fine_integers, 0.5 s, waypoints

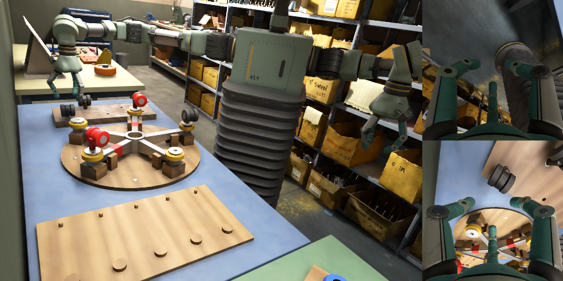R 319 -704 144, 5 1 -100, -74 67 -3, 71, tips 0 -44 146, 37 22 146, -38 22 147. L 364 355 220, 0 0 -100, 61 -79 0, 52, tips 0 34 147, 29 -17 147, -30 -17 147. Base. Camera 1223 77 523, -88 -20 -42, -28 95 12
31859,-70362,14420,-12635,28234,-144,7115,0,-4364,14614,3743,2170,14629,-3795,2190,14685,36439,35531,22031,29734,10121,13,5171,0,3389,14662,2895,-1670,14655,-2992,-1670,14692,0,0,0

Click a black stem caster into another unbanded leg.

28849,-73869,11795,-12229,28759,-45,7114,0,-4309,14615,3780,2179,14634,-3769,2163,14680,36444,35523,22027,29724,10116,4,5163,0,3349,14660,2911,-1669,14651,-2987,-1656,14698,0,1,1
